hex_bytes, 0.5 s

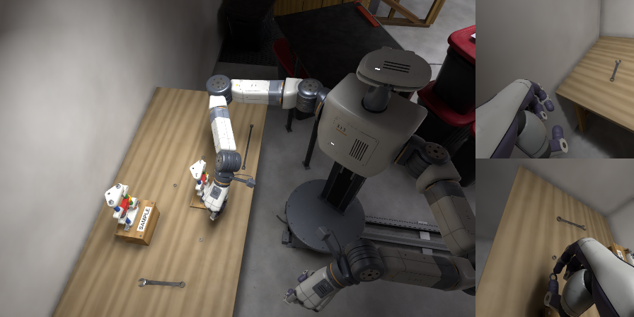R -109 1057 472, 1 100 1, -54 1 -84, 3, tips 17 33 106, 18 59 107, 7 43 69, -10 41 61, -21 40 55. L 118 880 173, -28 93 23, 71 4 71, 14, tips 17 -26 107, 17 -68 108, 6 -43 74, -10 -40 66, -22 -39 60. Base. Camera 1157, -3 83 56, 100 4 0

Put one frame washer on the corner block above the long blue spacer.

5988403B77F880F8D2FDC800800800800800800800800800800800800800800800800800800800800800DA6800800800800800800800800800800800800800800800800800800
